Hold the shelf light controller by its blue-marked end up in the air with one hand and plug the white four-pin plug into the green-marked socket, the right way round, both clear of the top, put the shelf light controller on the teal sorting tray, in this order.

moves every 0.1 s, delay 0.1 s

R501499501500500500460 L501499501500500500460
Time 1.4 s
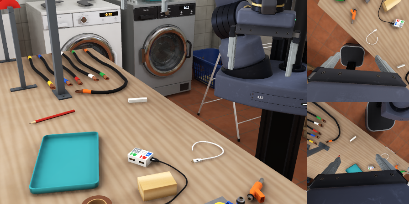C524 R494540490500600500593500462110e548473545 L558563426500600500407500538110e628482455

R502503495500497500460 L499501500499502501460
R503508487501493501460 L495505498497504504460
R503514478503488501500 L491509496494507506500
R503518472503484501460 L489511495493509507460
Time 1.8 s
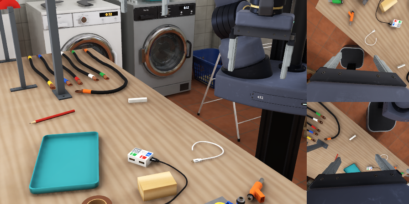C524 R494543486499600501595501469100e546473544 L556564425497600497409498542093e628482455

R503520468503482501465 L487512495492511508460
R503520468503481502500 L486512495492511509461
R503520468503481502500 L486511496492511509500
R503521468503482501500 L487511496492510509500
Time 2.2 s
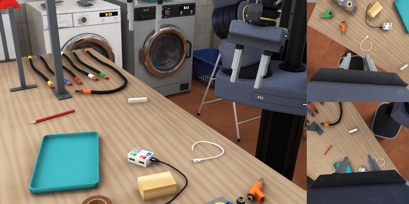C524 R494552472497600506600504496058e537474535 L550570423484598487418493556035e628482455

R502521467503482501500 L486512495492510509500
R502520467503482502500 L486512495492511509500
R503520468503482502500 L486511495492511509500
R503520468503481502500 L487511496492510509500
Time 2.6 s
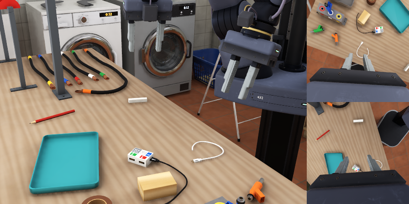C524 R495561457493599510597505523058e528478522 L543575421468593480429491570032e627482454

R503521467503481501500 L487512496492510508500
R503520467503482501500 L486511496492511508500
R502521467503482502500 L486511496492511509500
R502520468503482502500 L487510496492510509500
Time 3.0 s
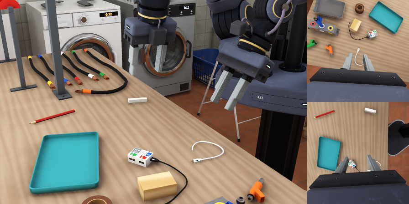C524 R496571443488598513587504550058e521483508 L537581419454585476442492581032e625484452

R503520467503481501500 L487511497492511509500
R503520467503481501500 L486511497492511509500
R502521467502482502500 L486512496492510508500
R502521467502482502500 L486513497492510509500
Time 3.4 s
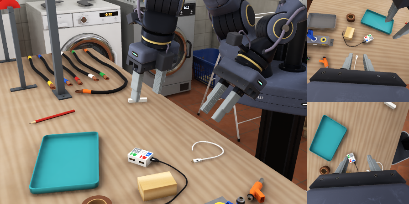C524 R496580428483598514569502572058e517491493 L530586417439575475457495590032e620487451

R502526470503483501500 L489521498493509507500
R502534476502487501500 L494533499496506505500
R501534484501491501500 L497533500498503503500
R501524494 L500522500
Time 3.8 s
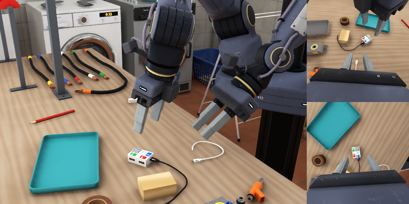C524 R496594416478597513551500586058e516502480 L526598416430567477468499595032e610494452

R501511500 L501509501
R502504502
hold
hold
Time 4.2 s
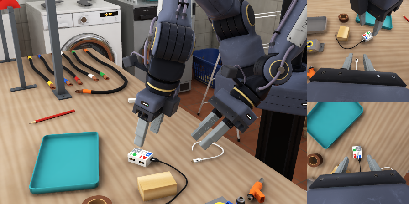C524 R496598415478597513550500587058e516505477 L526602416429567476468500595032e605498452

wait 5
L502499501
R502498501
hold
hold
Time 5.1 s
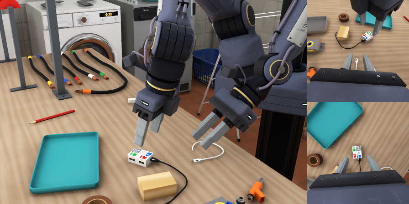C524 R497598415478597513550500587058e516505477 L526602416430567476468500595032e605498452

R501500500 L501500501
R501506500 L501504501
R502513499500499500500 L501509500
R502520499e495513493 L501514500
R501524499500499501500 L501517500
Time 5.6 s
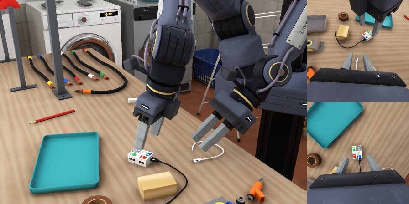C524 R497602415478597513549500587058e515508475 L526605416430567476468500595032e603500452

R501523499 L500516500
R502519499 L501514500
R501512500 L502510500
R501507501 L501506501
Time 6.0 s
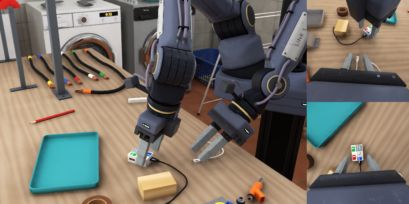C524 R497611414477597513549500587058e514512473 L526611416430567476468500595032e600504452

R501502501 L501502501
hold
hold
R501499501500500500460 L501500500499500500468
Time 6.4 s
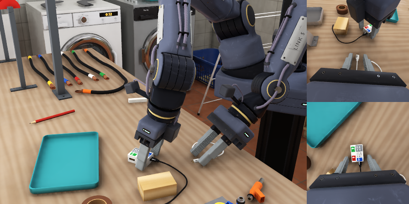C524 R497613414477597513549500587058e514513472 L526613416429567476468500595032e599505452

R501499501500500500460
R501499500500500500460 L501500501500500500500
hold
R501499500500500500460
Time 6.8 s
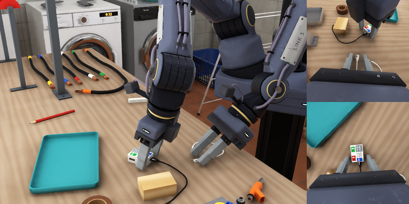C524 R497613414477597513549500587040e514513472 L526613416429567476468500595016e598505452

R501498501500500500461
hold
L501500501
hold
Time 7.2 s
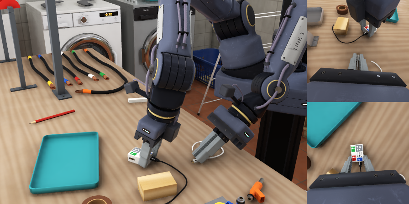C524 R497613414477597513549500587035e514513472 L526613416429567476468500595009e598505453

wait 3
R501490500 L501494501
R501479500 L501488501e505493501
R502467501 L501481500e509489501
R502461501 L502479500
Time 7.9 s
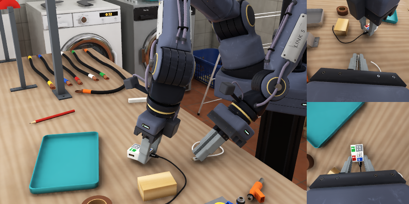C524 R497609414477597513549500587035e514510474 L526611416430567476468500595009e599503453

R502463500 L505476500
R501471500500502500500 L509475500
R500484501498510501500 L513477500500499501500
R501494501495521503500 L517479499
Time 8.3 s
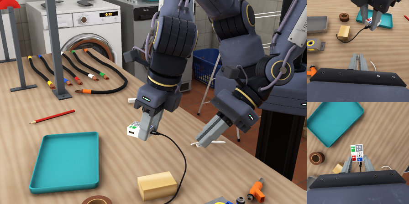C524 R497594414477597513549500587035e516504478 L527601416430567476468500595009e606497453

R501498501492532505500 L520481499500498501500
R502499500491538505500 L521483499
R501500501490541505500 L520484499499499501500
R501500500490542506500 L520484499499499501500
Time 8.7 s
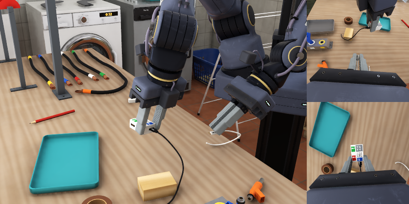C524 R497593414477597512585513550035e520501477 L536592415429566474465500594009e616488455

R501499501490542506500e505499496 L518484501500498501500
R502499500490542505500 L518485501
R501499501490542505500 L516487505499498501500
R501499501490542505500 L513489509499498501500
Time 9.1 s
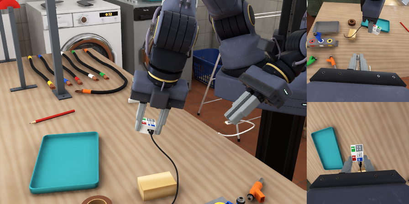C524 R497593414477597512596524487035e522500476 L544586415429565472463500593009e623483457

R500499501490542506500 L508491513
R501499500490542506500 L505495514500498501500
R501499500490542505500 L503497515
R501498501490542505500 L501498515499499501500
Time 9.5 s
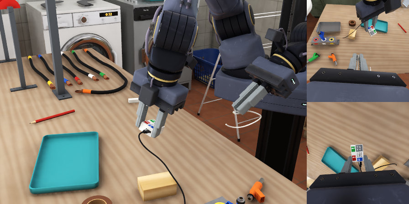C524 R497593414477597512572525436035e526499474 L547583420429564470461500592009e624480463

R501499501490541505500 L500499514499499501500
R501499501490541506500 L500499513
R501499501490541506500 L500499511500499500500
R502499501490542505500 L501499510500499500500
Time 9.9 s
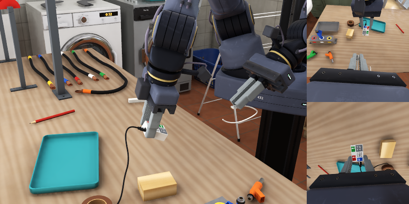C524 R497593414477597512518517403035e530498473 L547582426429563468460500591009e622479470

R501499500491539505500e506500496 L501499509
R502498501492534504500 L500499509500499501500
R507497505493524500500 L498499509
R513495509493515497500 L498499509499499501500
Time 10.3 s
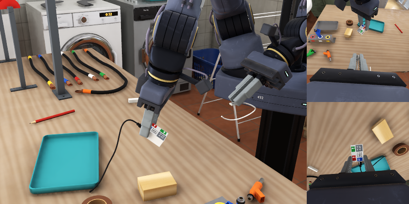C524 R498593415478597512456501410035e534496472 L547582430429562467458500591009e620479475

R518492512492511495500 L497498508
R521491513491513493500 L495498506500499500500
R522491514491514493500 L494499504
R522492514491513493500 L493499502
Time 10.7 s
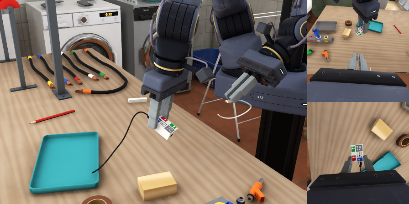C524 R504591419486599505442496419035e534490479 L545582432429562466457500590009e619479479

R522492514490513493500 L493498499500500501500
R522491514490513493500 L493498498
R521491514491513493500 L494499498
R521491514491513493500 L495499497
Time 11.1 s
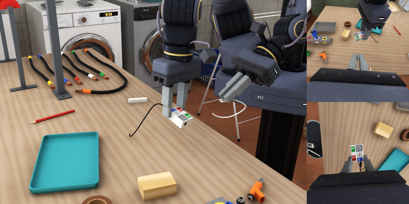C524 R514587425497599490424491435035e535481493 L541582432429561466457500590009e617480479

R521491514491514493500 L495499497
R520491513491513493500 L495499497
R516493510493510495500 L495498498
R511495507495507496500 L496498498
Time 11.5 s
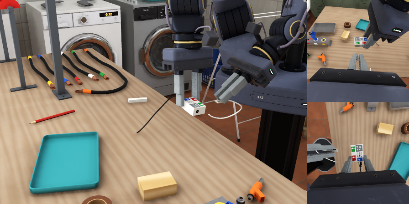C524 R522584430503598478413492451035e535478503 L539582431429561466457500590009e616481478

R506497503 L498499499
L498499499
hold
hold
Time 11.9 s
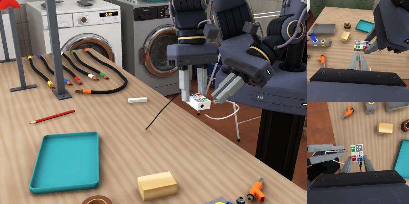C524 R524583432505596474410493457035e536476506 L537581430429561466457500590009e615481477

hold
hold
hold
R501499501
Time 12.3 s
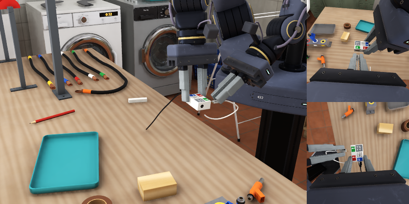C524 R524583432505596474410493457035e536476506 L537581430429561466457500590009e615481477

hold
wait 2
L499499499
L497498497
L497499497
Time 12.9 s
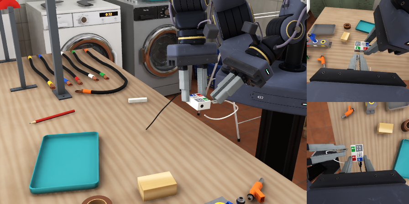C524 R524583432505596474410493457035e536476506 L536581430429561466457500590009e615481477

L498499498
L499499499
L499499499
L498499499
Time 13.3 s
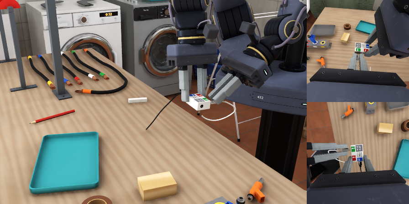C524 R524583432505596474410493457035e536476506 L535581429429561466457500590009e615482476

L497499499e497502501
L496498498499501501500e496503500
L496498498499501502500
L495498497
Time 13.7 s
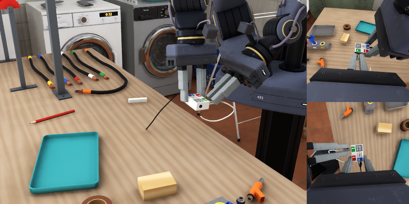C524 R523583432504596473410492458035e536476506 L534581428428561467458500591009e614482476

L493498497499501502500
L492497496
L492497496
L494497497499500502500
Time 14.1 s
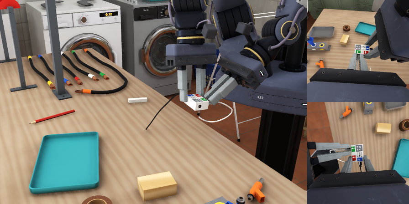C524 R523583431504596473409492458035e536476506 L532581427428561467459500591009e614483474

R507500503
L500498500
L504499502500499501500
L505499503501499500500
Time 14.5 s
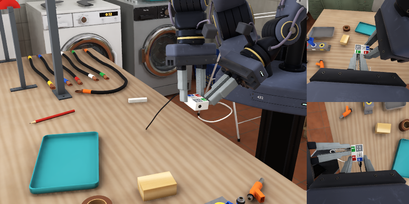C524 R523583432504596473410492458035e536476506 L532581427428560467458500591009e613483474

L505499503501499499500
hold
hold
hold
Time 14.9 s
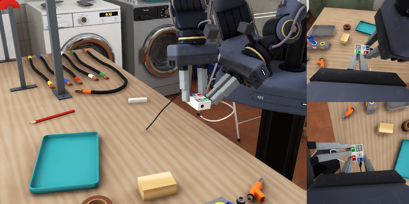C524 R524583432506596474410493456035e536476507 L533581428429562467457500590009e614482475

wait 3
L501499501500500500510
hold
L501499500
L502498501
L505495502
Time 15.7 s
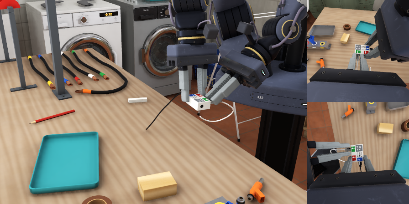C524 R524583432505596474410493457035e536476506 L533581428429562467457500590019e614482475

L508491504
L515484508
R500499501500501500500 L522479511
R493500499500503500500 L527479513
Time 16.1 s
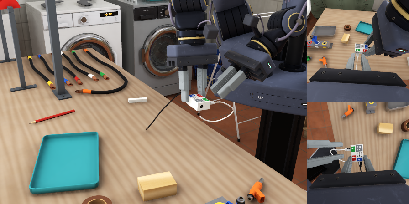C524 R524583432505596474410493457035e536476506 L538576430429562467457500590019e619479477

R483501497500506500500 L527485513500500500521
R469503495500511499500 L523493511
R456504493500515499500 L517498509
R451505492499516499500 L510500505
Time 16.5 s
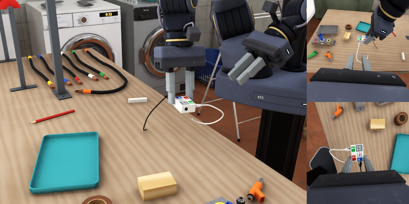C524 R514584430503596473405494468035e534478504 L548571435429562467457500590030e631474481

R450506492499517499500
R451505492500517499500
R450505492500517499500
R450505493499516499500
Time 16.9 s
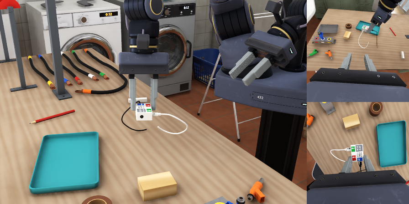C524 R492587427499596473400497493035e528483496 L550571436429562467457500590040e632473482

R450505493499517499500e481520483
R451505492500517499500e481522483
R451505492500516499500
R452507492500516500500
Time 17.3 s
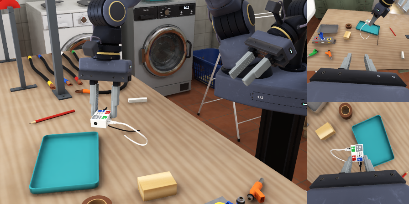C524 R469590423494596474402499518035e520492488 L550571436429562467457500590040e632473482

R455512493499515500500
R469526495499511500500
R484538498500506500500
R494537499
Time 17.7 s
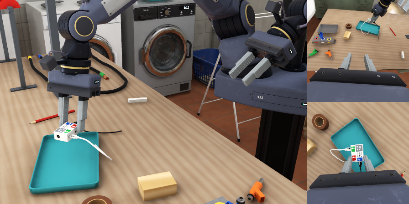C524 R452601421491597476407500537035e511508479 L550571436429562467457500590040e632473482

R499527500
R502517501
R502511501
R501506500
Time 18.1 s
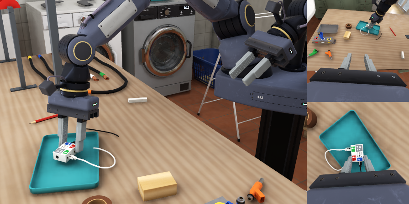C524 R452610420490597476407500538035e509512477 L550571436429562467457500590040e632473482

R501503500
hold
hold
R501499501
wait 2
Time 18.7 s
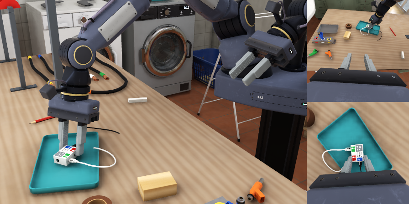C524 R451612420490597476407500537035e509513477 L550571436429562467457500590040e632473482

hold
R501499500500500500521
hold
hold
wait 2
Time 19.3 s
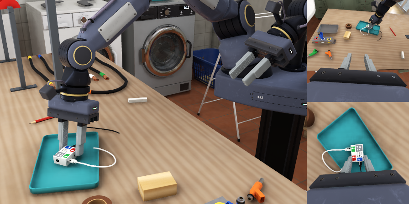C524 R451612420490597476407500537037e509514477 L550571436429562467457500590040e632473482

hold
R502495501
R502490502
R502481503
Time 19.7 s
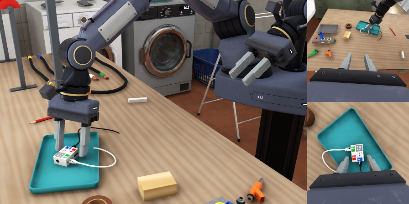C524 R452611420490597476407500537056e509512477 L550571436429562467457500590040e632473482

R502471504
R503465505
R503464505
R503467504
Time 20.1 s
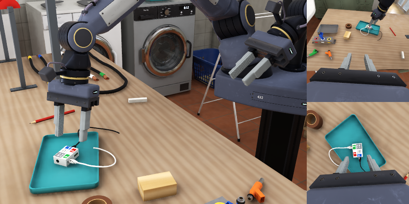C524 R452601422490596476407500537056e512507480 L550571436429562467457500590040e632473482

R502475504
R502483503
hold
hold
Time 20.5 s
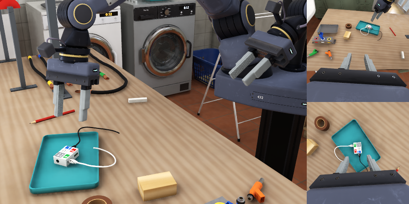C524 R453590423490597476407500538056e514501483 L550571436429562467457500590040e632473482

R501499500
hold
hold
hold
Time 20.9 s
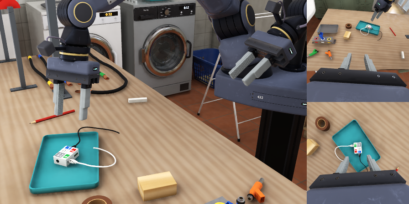C524 R453590423490597476407500537056e514501483 L550571436429562467457500590040e632473482

hold
hold
hold
hold
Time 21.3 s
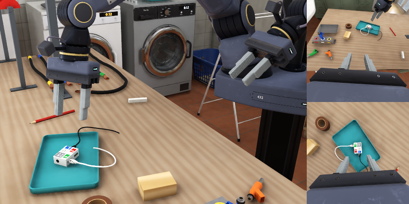C524 R453590423490597476407500537056e514501483 L550571436429562467457500590040e632473482

done
